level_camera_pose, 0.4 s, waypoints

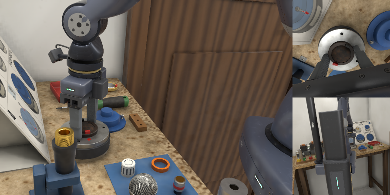R -99 332 539, 0 100 1, 29 -1 96, 58. Camera 392, 5 42 90, 99 -11 0
R475583385500600501529499596058

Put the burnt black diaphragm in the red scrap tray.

R475580385500600501529499596056
